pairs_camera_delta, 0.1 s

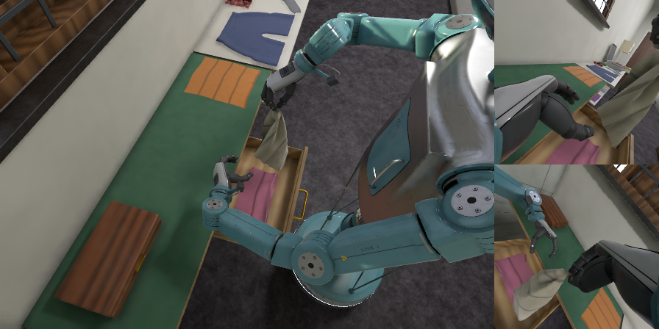R 87 -172 849, -4 53 85, -99 11 -11, 0, tips 15 41 123, 22 55 125, 5 57 125. L -17 8 938, 66 -22 72, 65 65 -40, 62, tips 15 -9 124, 21 -85 125, 4 -86 125. Base. Camera 1696, 4 -53 -85

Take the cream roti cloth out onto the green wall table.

R: position x=+0 y=+0 z=+0 rotation rx=-0.1 ry=+0.0 rz=+0.0 thumb thumb_x=+2 thumb_y=+13 thumb_z=-5 index index_x=-1 index_y=-10 index_z=-4 middle middle_x=+0 middle_y=-5 middle_z=-2 | L: position x=-1 y=-16 z=-2 rotation rx=+1.7 ry=+4.1 rz=+3.7 grip=+1 thumb thumb_x=+0 thumb_y=+1 thumb_z=+0 index index_x=+0 index_y=+0 index_z=+0 middle middle_x=+0 middle_y=+0 middle_z=+0
